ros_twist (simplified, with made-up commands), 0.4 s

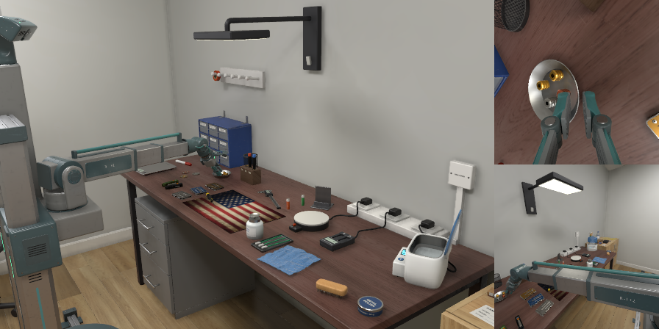R 882 264 49, 57 19 -80, -51 -68 -53, 14. Base. Camera -281 -1808 786, 52 80 -28, 83 -55 -3

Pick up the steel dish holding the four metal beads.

twist: {linear: {x: 0.016, y: 0.019, z: -0.040}, angular: {x: 0.00, y: 0.00, z: 0.00}}
gripper: {position: 0.014}
cmd_vel: {linear: {x: 0.000, y: 0.000}, angular: {z: 0.000}}
